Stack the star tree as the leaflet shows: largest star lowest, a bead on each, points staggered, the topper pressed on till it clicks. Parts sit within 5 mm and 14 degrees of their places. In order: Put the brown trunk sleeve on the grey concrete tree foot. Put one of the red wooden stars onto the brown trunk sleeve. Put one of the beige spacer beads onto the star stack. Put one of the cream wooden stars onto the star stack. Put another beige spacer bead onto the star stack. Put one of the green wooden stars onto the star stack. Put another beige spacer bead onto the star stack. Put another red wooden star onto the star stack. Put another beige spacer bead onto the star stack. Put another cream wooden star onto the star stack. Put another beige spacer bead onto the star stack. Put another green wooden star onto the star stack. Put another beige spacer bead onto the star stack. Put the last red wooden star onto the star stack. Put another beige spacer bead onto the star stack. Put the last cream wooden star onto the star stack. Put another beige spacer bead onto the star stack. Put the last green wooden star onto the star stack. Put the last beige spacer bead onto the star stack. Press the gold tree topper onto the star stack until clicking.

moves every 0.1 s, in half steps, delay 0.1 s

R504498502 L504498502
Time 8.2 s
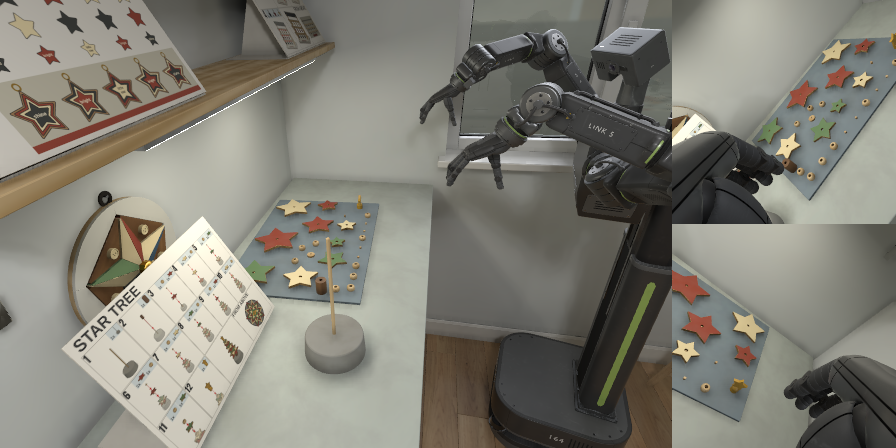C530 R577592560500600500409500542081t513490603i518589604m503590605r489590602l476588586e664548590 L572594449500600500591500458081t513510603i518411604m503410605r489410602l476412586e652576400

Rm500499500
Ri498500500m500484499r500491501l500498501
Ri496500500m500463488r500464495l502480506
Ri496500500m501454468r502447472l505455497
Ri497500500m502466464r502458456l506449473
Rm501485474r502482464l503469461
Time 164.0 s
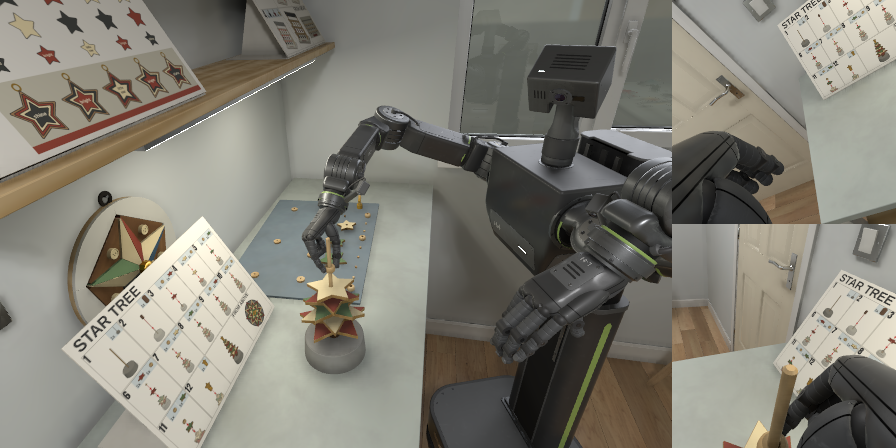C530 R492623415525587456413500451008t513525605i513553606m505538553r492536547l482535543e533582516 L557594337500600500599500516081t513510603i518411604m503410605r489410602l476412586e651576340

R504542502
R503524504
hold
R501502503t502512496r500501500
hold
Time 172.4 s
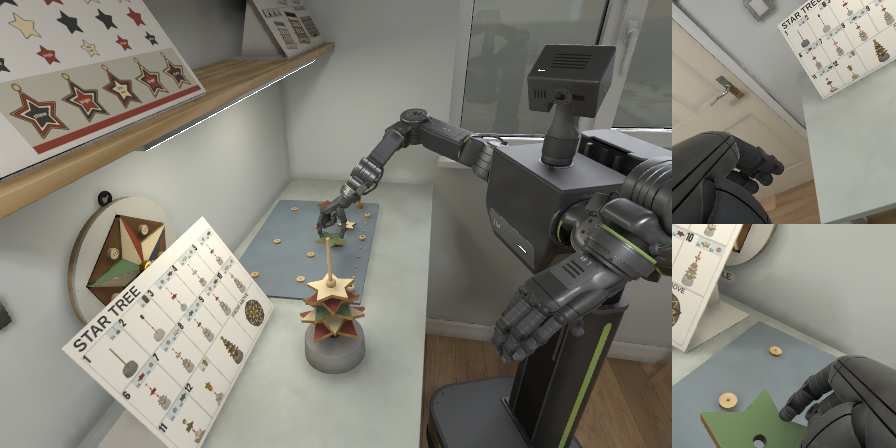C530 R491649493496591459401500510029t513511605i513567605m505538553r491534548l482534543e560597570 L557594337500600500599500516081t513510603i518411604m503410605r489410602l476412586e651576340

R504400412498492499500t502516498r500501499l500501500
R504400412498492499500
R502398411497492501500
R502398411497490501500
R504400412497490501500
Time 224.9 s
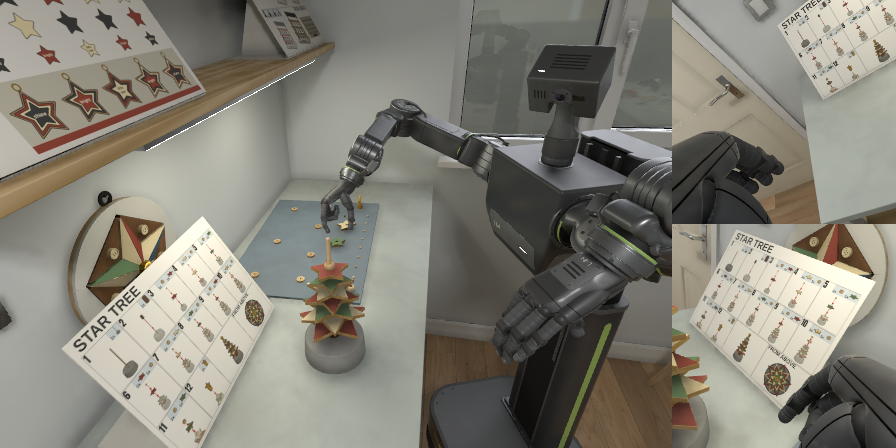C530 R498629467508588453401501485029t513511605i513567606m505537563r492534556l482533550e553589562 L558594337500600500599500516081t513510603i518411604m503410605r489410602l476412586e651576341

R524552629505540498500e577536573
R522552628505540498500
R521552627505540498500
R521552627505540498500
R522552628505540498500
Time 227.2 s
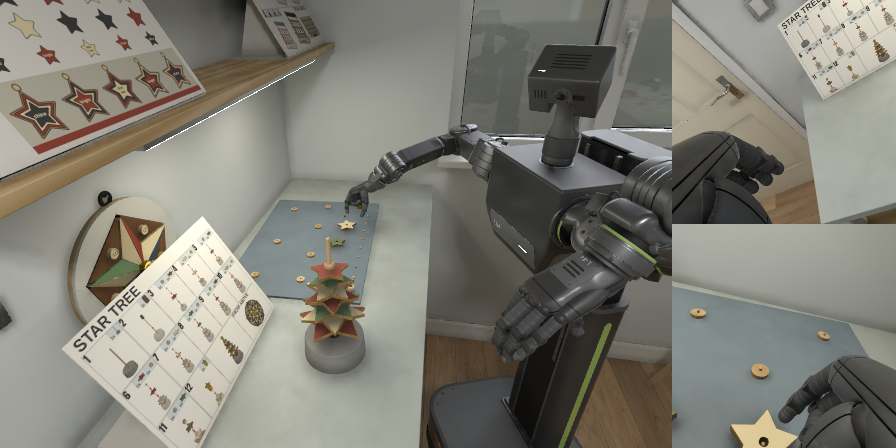C530 R509662548478591466416500555029t513511605i513567606m505537563r492534556l482533550e606615585 L558594337500600500599500516081t513510603i518411604m503410605r489410602l476412586e651576340

hold
hold
hold
R489512508
R478526516
R471542521
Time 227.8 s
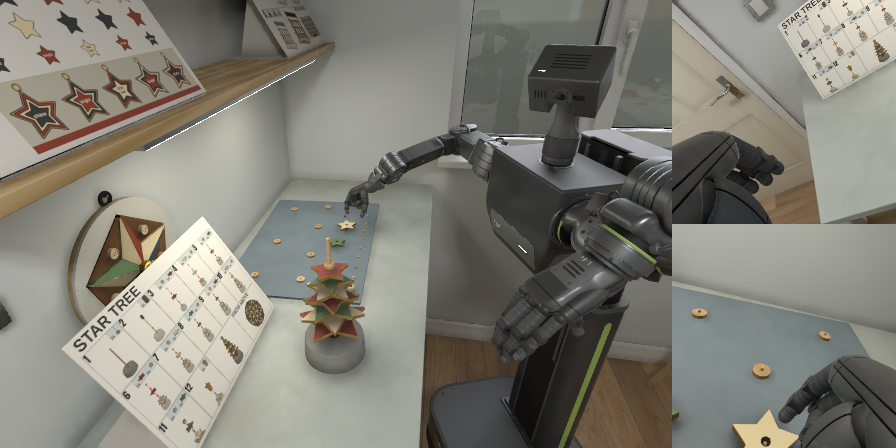C530 R509662547478591466416500555029t513511605i513567606m505537563r492534556l482533550e605615585 L558594337500600500599500516081t513510603i518411604m503410605r489410602l476412586e651576340

R471552521
R480552516
R491544509
R498530504
hold
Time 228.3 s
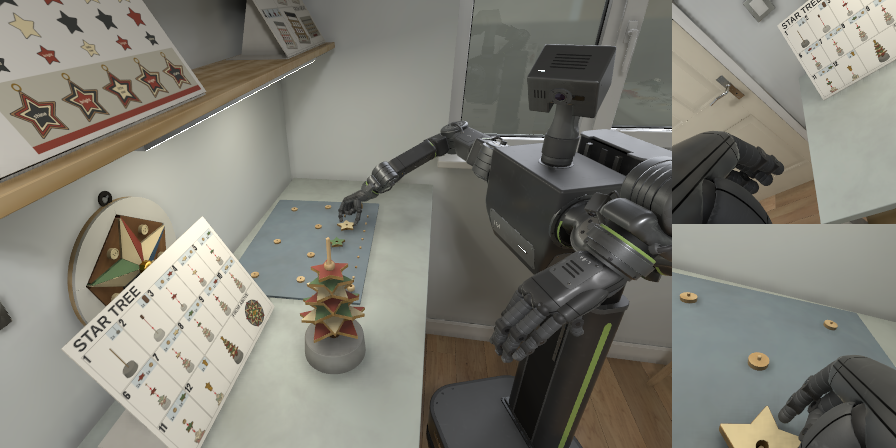C530 R504672551478591466416500555029t513511605i513567606m505537563r492534556l482533550e599613585 L557594337500600500599500516081t513510603i518411604m503410605r489410602l476412586e651576340

hold
hold
hold
Rt500505500i500495500
hold
R503498499t500505500i500495500
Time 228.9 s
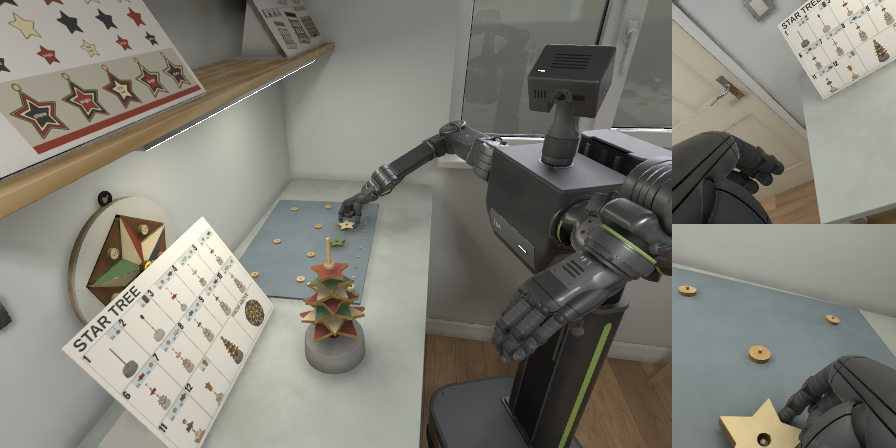C530 R503674551478591466416500555025t513513605i513565606m505537563r492534556l482533550e598613585 L558594337500600500599500516081t513510603i518411604m503410605r489410602l476412586e651576340

Rt500504500i500494500
Rt500502499i500497499
Rt500508498i500492498m500500498r500500498l500500499
Rt501514497i501487497m500500497l501500498
Rt501515497i502486497r500500497
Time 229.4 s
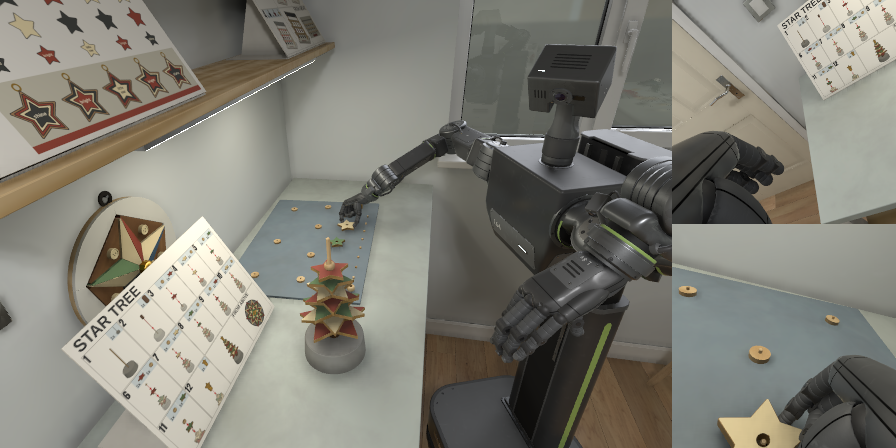C530 R504674551478591466416500555021t513516604i512561605m505537561r492534554l482533549e599613585 L558594337500600500599500516081t513510603i518411604m503410605r489410602l476412586e651576340

Rt501515498i502485497m500500497l501500498
Rt501515497r500500498l501500498
R502492501m500500497r500500498l500500498
R502478501r500500498l500500498
R501460498
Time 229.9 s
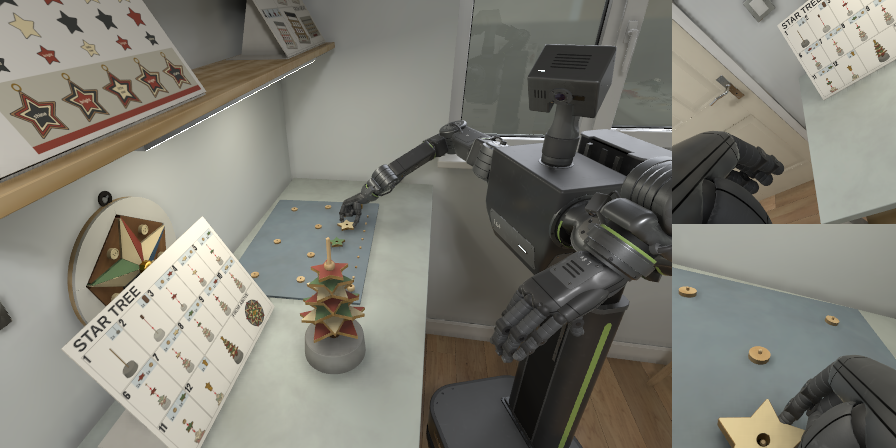C530 R504673551478591466416500555020t513517604i513561605m506537557r492533551l482533546e599613585 L557594337500600500599500516081t513510603i518411604m503410605r489410602l476412586e651576340

R501440494m500500498r500500498l500500498
R500426482
R498416465500498500500
R497416442500494500500m500500498r500501498l500501499
R493420419500490500500
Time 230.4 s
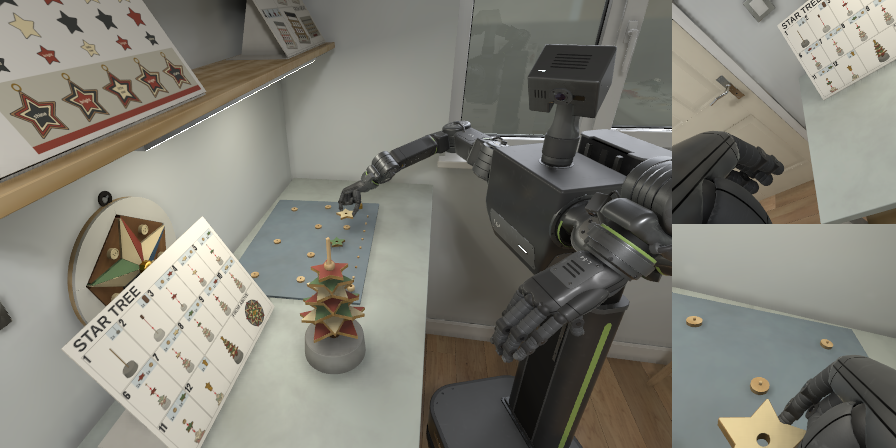C530 R503658546478591466416500554020t513517604i513561605m506537554r492534549l482533544e599612585 L558594337500600500599500516081t513510603i518411604m503410605r489410602l476412586e651576340

R492426400500486500500
R490428391497482501500
R491430386497480501500
R492430384497480501500m500501499r500501499l500501499
R492432383497480501500
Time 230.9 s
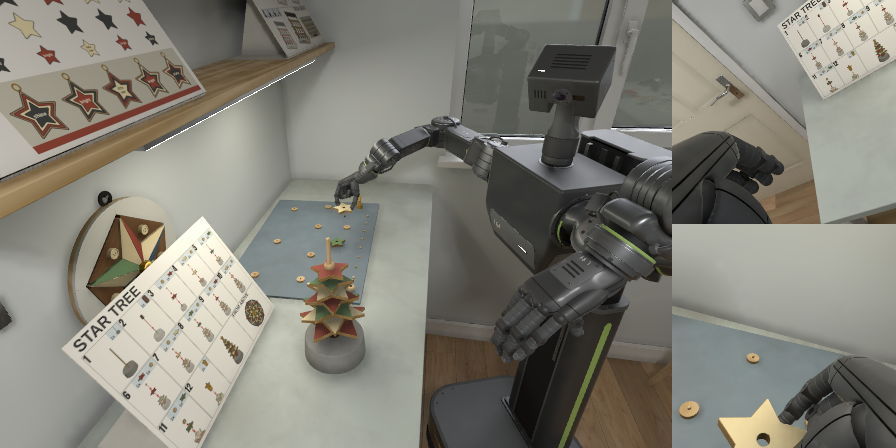C530 R501643523482591463410500544020t513517604i513561605m506537553r492534547l482534543e585606583 L557594337500600500599500516081t513510603i518411604m503410605r489410602l476412586e651576340

R492430383497478501500
R492430383497478501500e415444459
R492428384497478501500e416444453
R492430384499480502500e418438445
R492430384497480501500
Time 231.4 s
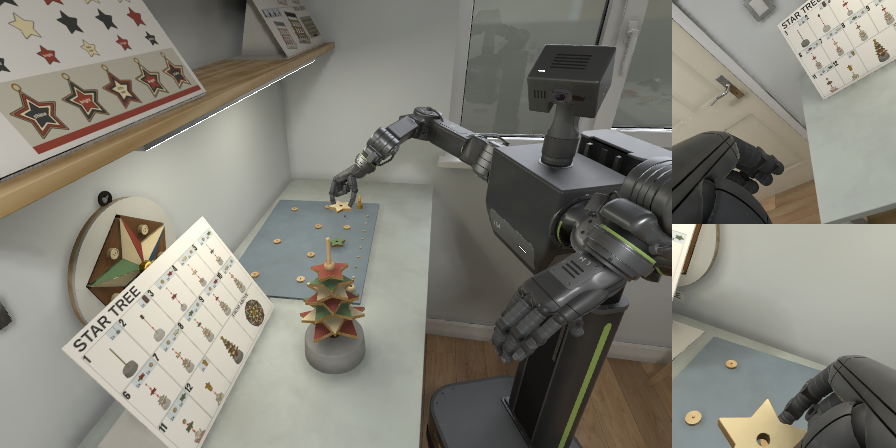C530 R499630500487591460405500531020t513517604i513561605m506538552r492535547l482535543e570597576 L557594337500600500599500516081t513510603i518411604m503410605r489410602l476412586e651576341

R492430384497480501500
R493430385497480501500
R493430385497478501500
R492430384497478501500
R492430384497480501500e448446415
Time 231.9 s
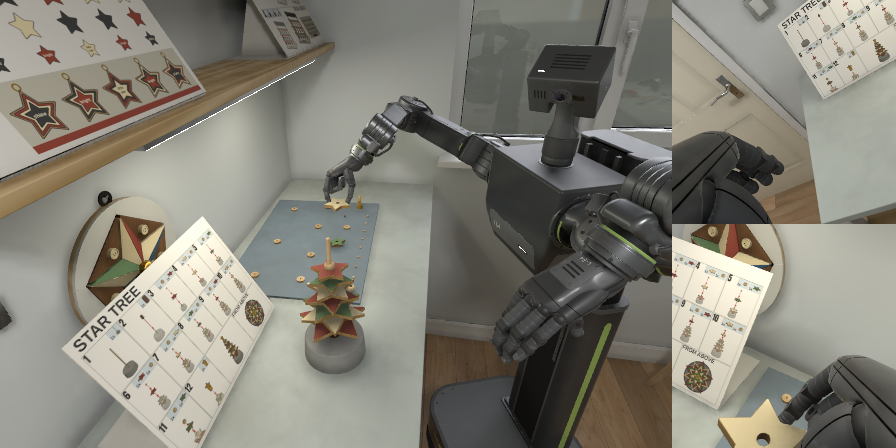C530 R497613473494590457401500514020t513517604i513561605m506538552r492535547l482535543e552583559 L558594337500600500599500516081t513510603i518411604m503410605r489410602l476412586e651576341

R492430384497480501500
R492430384497480501500
R492432383496480503500
R492436383496480503500
R492442380496482503500
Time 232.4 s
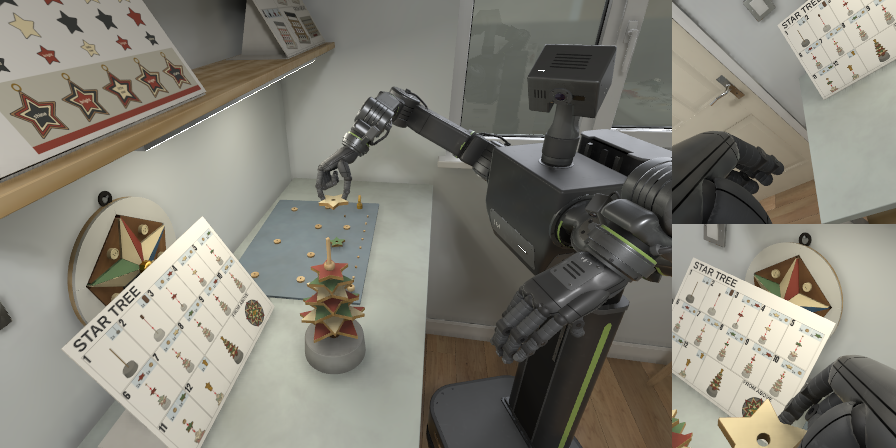C530 R495599447501590456400501499020t513517604i513561605m506538552r492535547l482535543e542574538 L558594337500600500599500516081t513510603i518411604m503410605r489410602l476412586e651576341

R491452382497484501500
R492466384497488501500e482478390
R492482396
R493494412
R495510434498500504500
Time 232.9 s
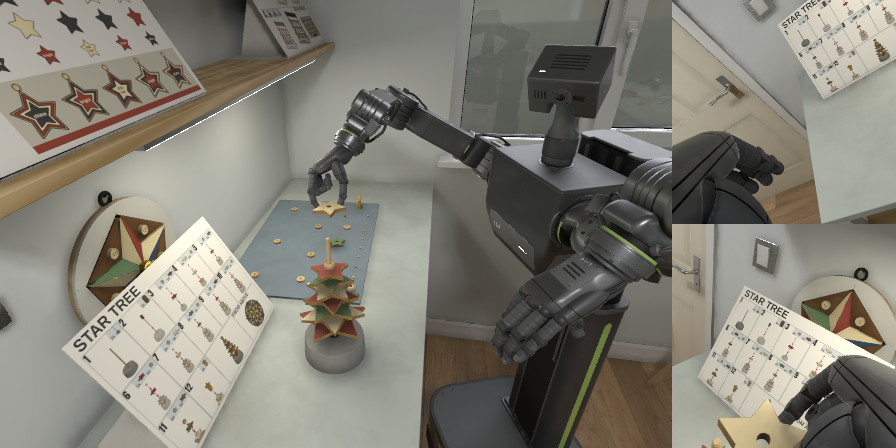C530 R493592425505589456400501491020t513517604i513561605m506538552r492535547l482535543e539570520 L558594337500600500599500516081t513510603i518411604m503410605r489410602l476412586e651576341

R497528455
R499540477
R500542491
R500536500
hold
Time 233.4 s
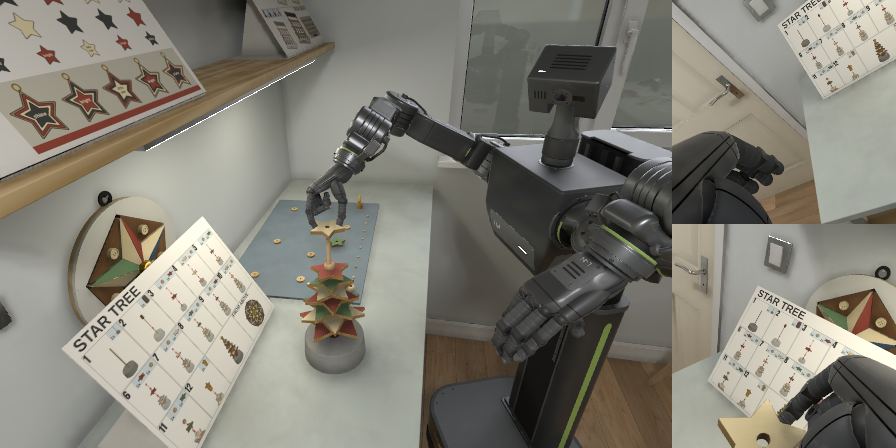C530 R493599417504589455400500491020t513517604i513561605m506538552r492535547l482535543e537571511 L558594337500600500599500516081t513510603i518411604m503410605r489410602l476412586e651576341

hold
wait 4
R503498504
R503498506
hold
hold
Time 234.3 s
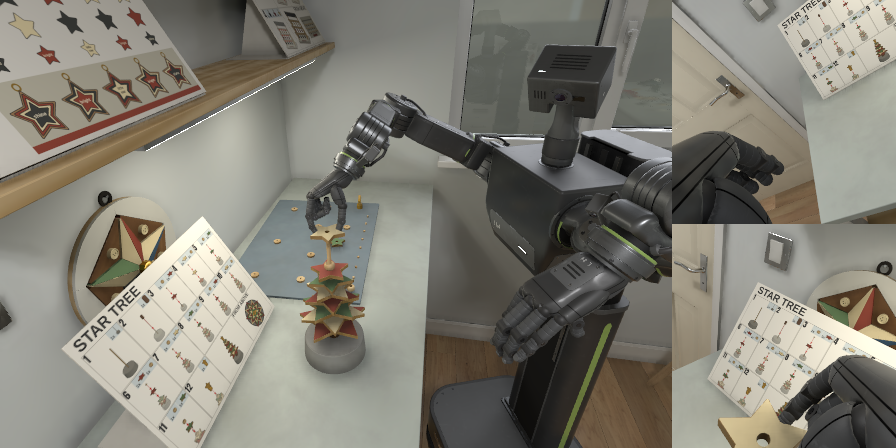C530 R492601417504589455400500491020t513517604i513561605m506538552r492535547l482535543e536572512 L558594337500600500599500516081t513510603i518411604m503410605r489410602l476412586e651576341

hold
hold
R501502503
R502506501
R502510501
R504510502
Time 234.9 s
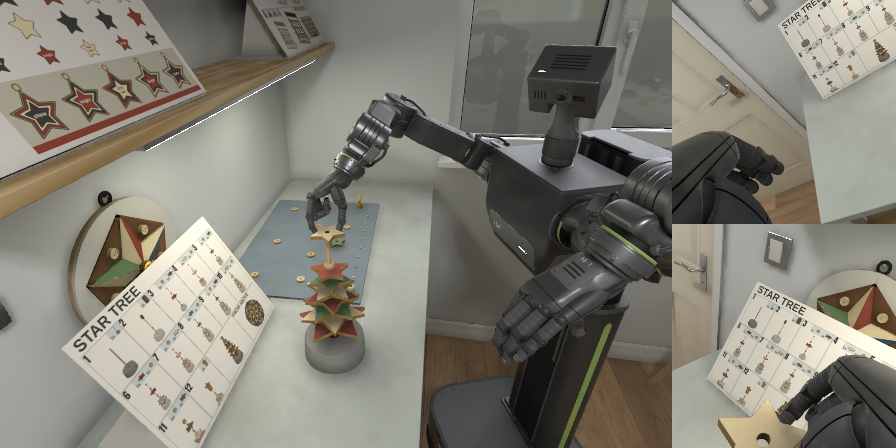C530 R492601417504589455400500491020t513517604i513561605m506538552r492535547l482535543e536573512 L558594337500600500599500516081t513510603i518411604m503410605r489410602l476412586e651576341

R503510504
R503510504
R501510503
hold
hold
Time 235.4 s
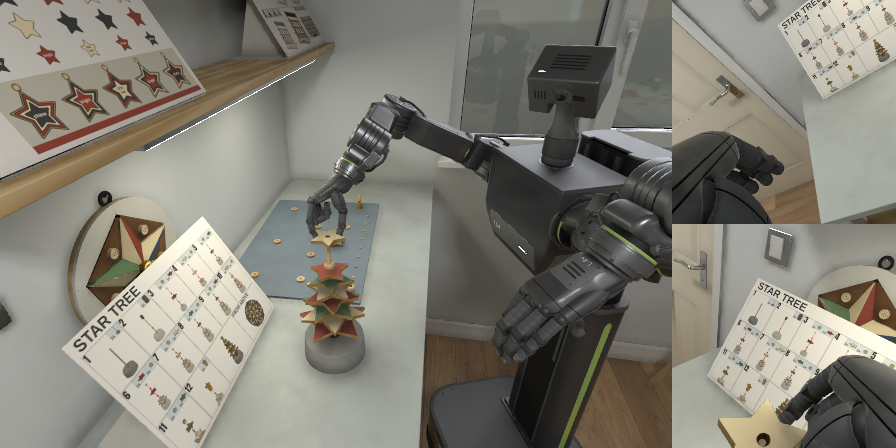C530 R492604417504589455400500491020t513517604i513561605m506538552r492535547l482535543e536574512 L558594337500600500599500516081t513510603i518411604m503410605r489410602l476412586e651576341

hold
hold
R504506505
R504516505
R504530505
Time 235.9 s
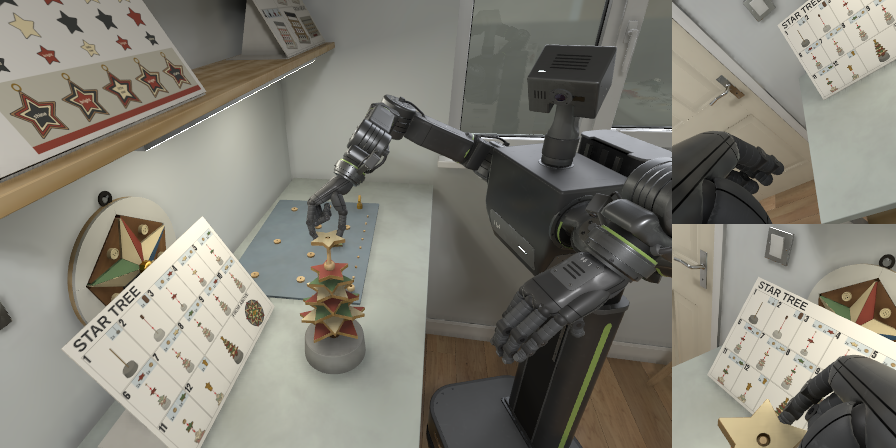C530 R493605417504589455400500491020t513517604i513561605m506538552r492535547l482535543e536574512 L558594337500600500599500516081t513510603i518411604m503410605r489410602l476412586e651576341

R503542504
R504548502
R503548504
R503540504
R503530504
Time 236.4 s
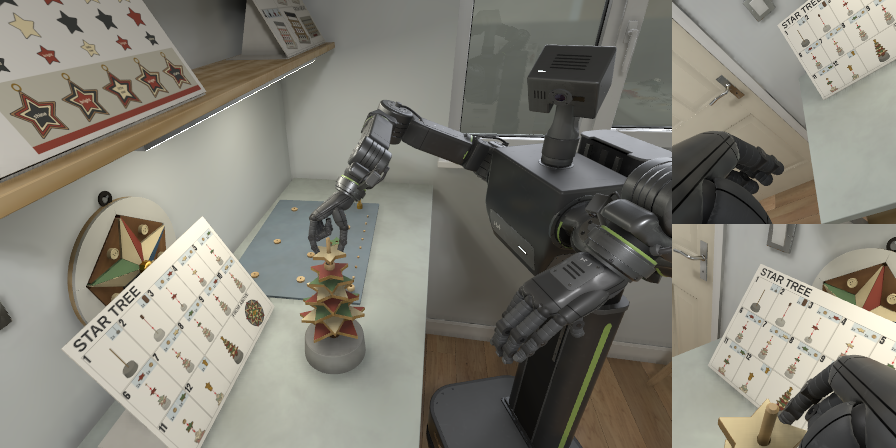C530 R493615417504589455400500491020t513517604i513561605m506538552r492535547l482535543e534578513 L557594337500600500599500516081t513510603i518411604m503410605r489410602l476412586e651576341

hold
hold
hold
hold
R501500503t500507499i501492499
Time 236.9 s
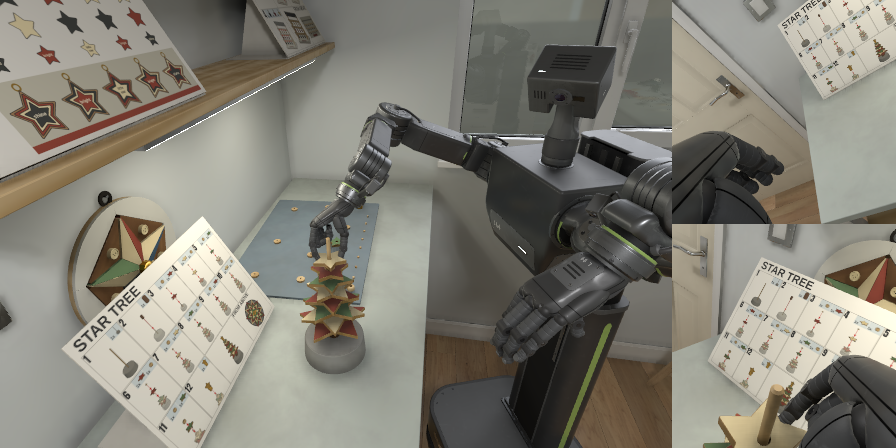C530 R493617417504589455400500491020t513517604i513561605m506538552r492535547l482535543e534579513 L558594337500600500599500516081t513510603i518411604m503410605r489410602l476412586e651576341

R501500503500498500500t499500500i500499500
Rt500499500i500501500
R503496504500500500500t500499500i500502500
R503482504t500498500i500502500
R503468506t500497500i500502500
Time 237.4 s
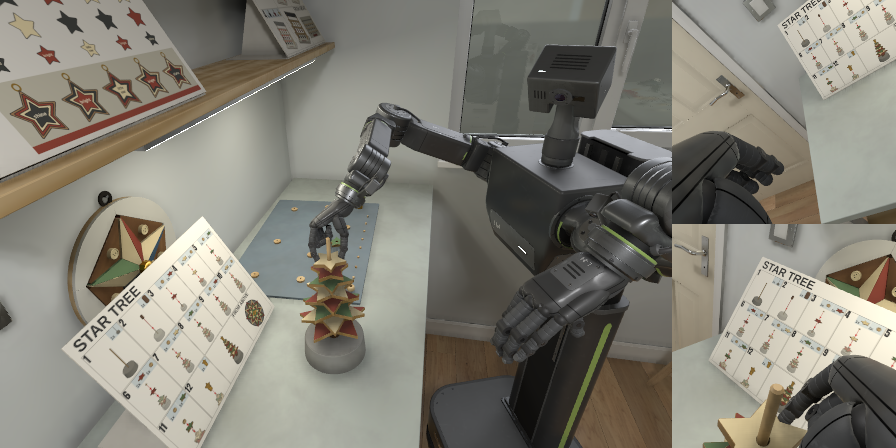C530 R493617417504589455400500491024t512515604i513564606m506538552r492535547l482535543e533579513 L558594337500600500599500516081t513510603i518411604m503410605r489410602l476412586e651576341

R505466516t500496500i500504500m500499504r500499502l500499503
R505472530m500498506r500499505
R507484547m500499507r500499504l501498505
R509494564m500500505l500500503
R510512575500494500500m500501504r500501503l500500502
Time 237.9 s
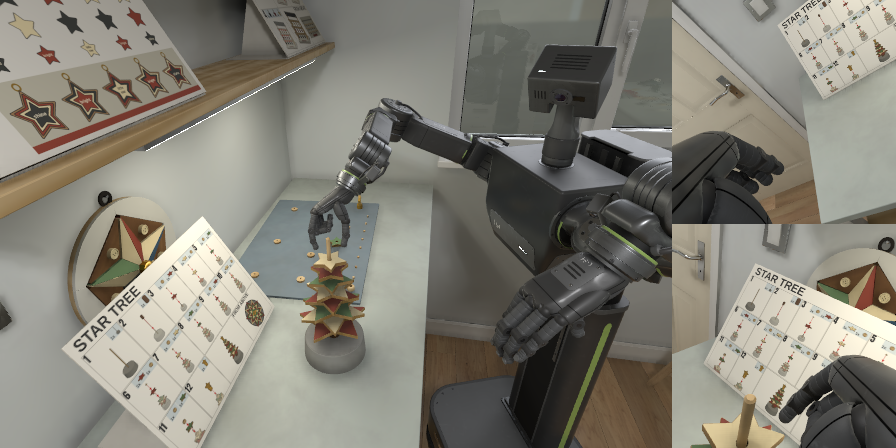C530 R493612422504589455400500491029t512511604i513568606m506536559r492534551l482533547e535577517 L558594337500600500599500516081t513510603i518411604m503410605r489410602l476412586e651576341

R511532581502488501500r500500503l500500501e512516579
R509558584504480500500r500500503l500500501
R511578585506472501500l500500501
R509592584506466501500l501499502
R510600583506462501500
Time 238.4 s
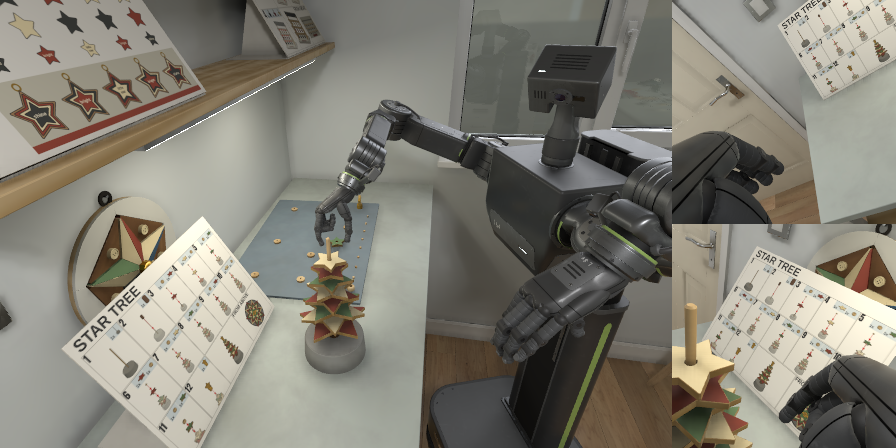C530 R495622439508590458402499479029t512511604i513568606m506537562r492534555l482534549e537582534 L558594337500600500599500516081t513510603i518411604m503410605r489410602l476412586e651576341

R508604582506462501500r500500501
R509606580508462502500
R510606578508464502500
R510604578506464501500e524552549
R509598573506470501500e523546542
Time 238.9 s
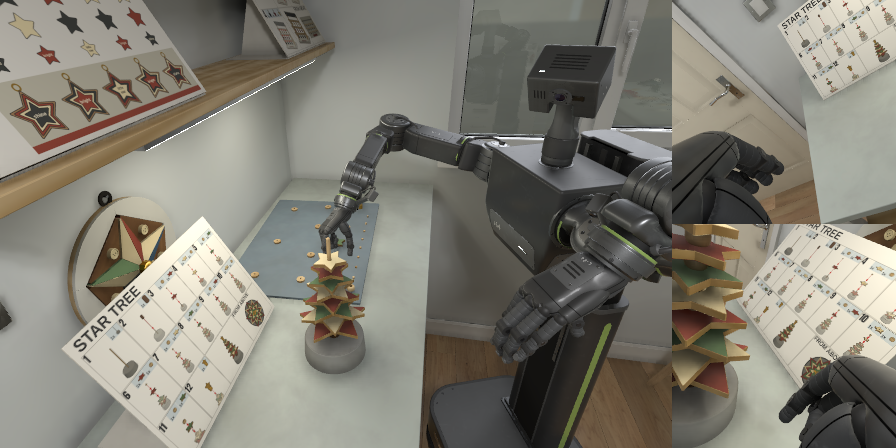C530 R497647458518593467413500450029t512511604i513568606m506537562r492534556l482532550e542598552 L558594337500600500599500516081t513510603i518411604m503410605r489410602l476412586e651576341

R508586566504476502500e523538537
R507572554
R506556544
R505534528
R504516514
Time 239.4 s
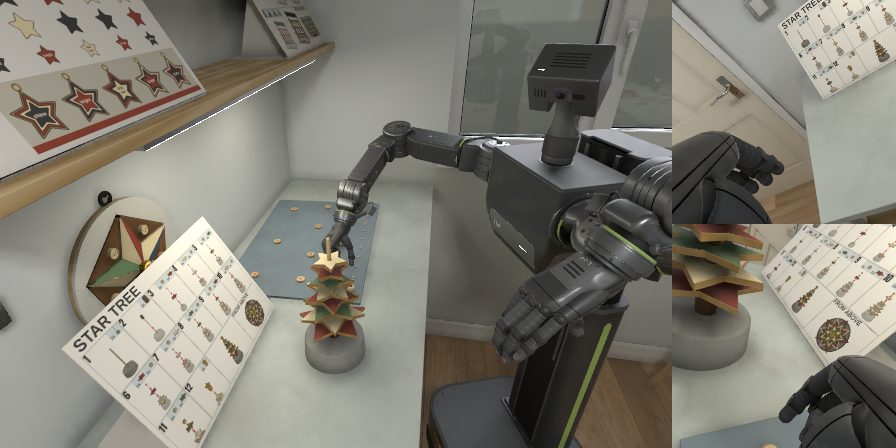C530 R498662469521593470419500442029t512511604i513568606m506537562r492534556l482532550e546604558 L558594337500600500599500516081t513510603i518411604m503410605r489410602l476412586e651575341

hold
hold
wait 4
R501498498
hold
hold
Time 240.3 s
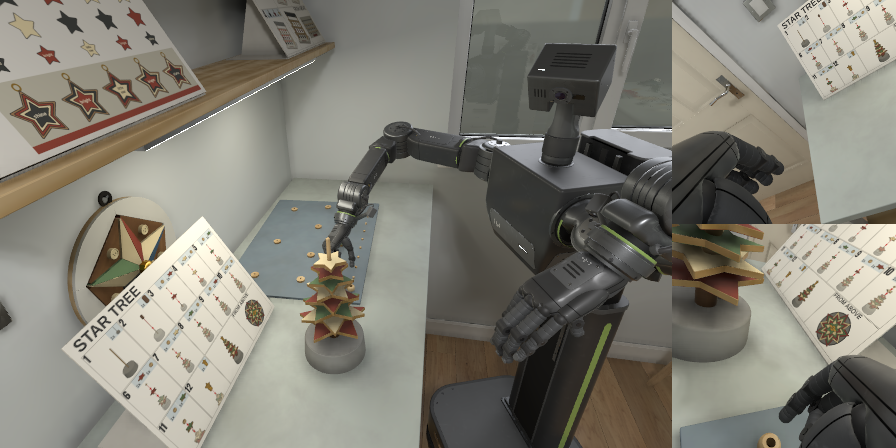C530 R499662469521593471419500442029t512511604i513568606m506537562r492534556l482532550e547605558 L558594337500600500599500516081t513510603i518411604m503410605r489410602l476412586e651575340

hold
hold
R495508497t500505500i500495500
R487518491
R478530486t500505500i500495500
R474536484t500505500i500495499r500500499l500500499
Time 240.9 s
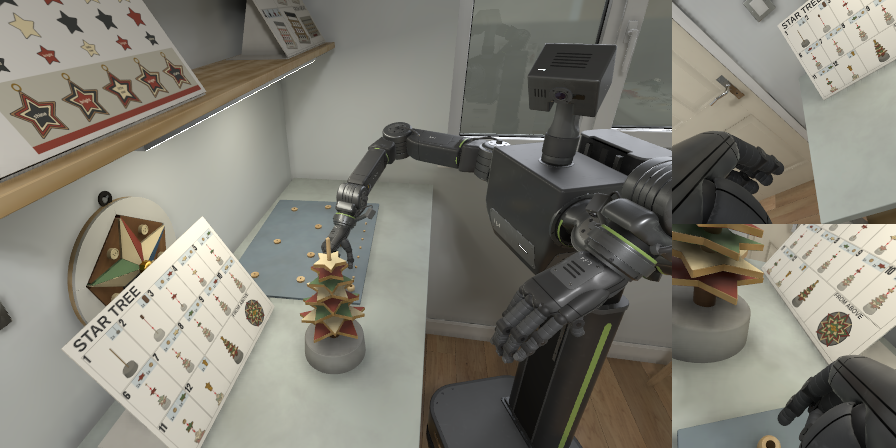C530 R497664468521593471419500442023t512515604i513564606m506537562r492534556l482532550e545606556 L558594337500600500599500516081t513510603i518411604m503410605r489410602l476412586e651575341

R476540485t500501500i500499500r499500500l500501500
R483542489502500501500
R492540494i500501500
R498532499
R502520501l500499500
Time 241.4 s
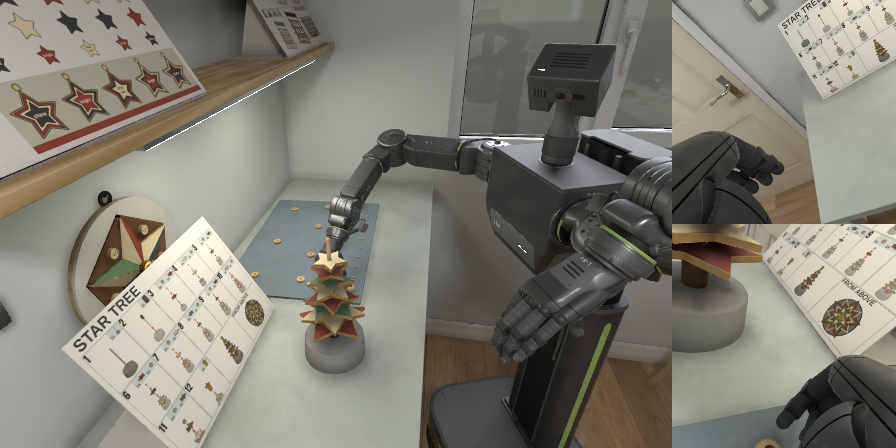C530 R493672465521593471419500441021t512516604i513562606m506537562r491534556l482533550e542609552 L557594337500600500599500516081t513510603i518411604m503410605r489410602l476412586e651575341

hold
hold
hold
hold
Rt500505500i500495500
hold
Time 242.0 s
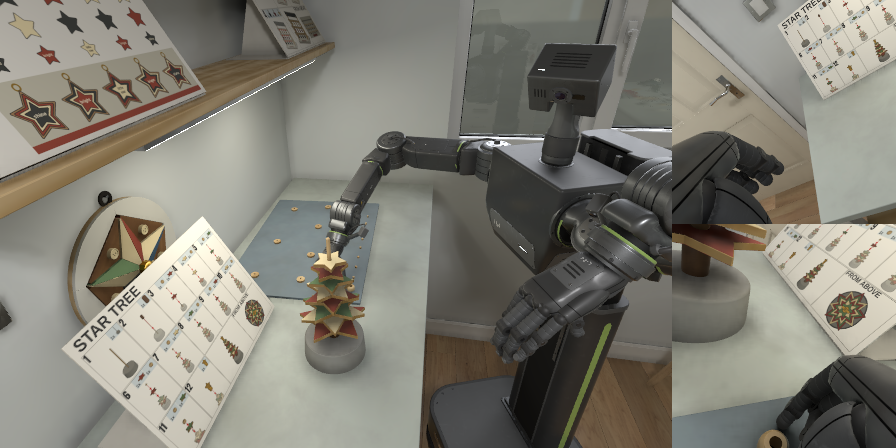C530 R493675465521594471419500441021t512516604i513562605m506537562r491534556l482532550e541610551 L558594337500600500599500516081t513510603i518411604m503410605r489410602l476412586e651575341

Rt500505500i500495500
Rt500504500i500495500
Rt500504500i500495500
Rt500504500i500495500
Rt500500499i500499500
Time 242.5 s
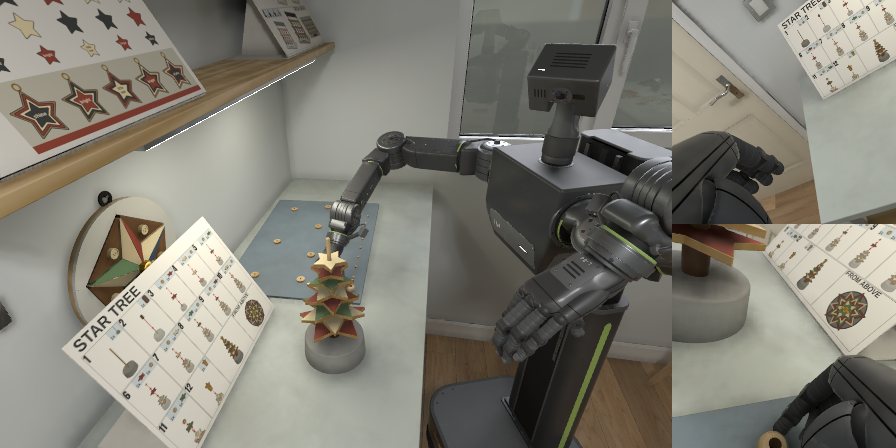C530 R493675465521594471419500441011t513523604i513555605m506537562r491534556l482532550e541610551 L558594337500600500599500516081t513510603i518411604m503410605r489410602l476412586e651575341

Rt501504499i501495499r500500499l500500499
Rt501509498i502490497m500500497r500500497l501500498
Rt501512497i502488496
Rr500500498l501501498
Rt501513496i501489496m500500497r500500498l501500498
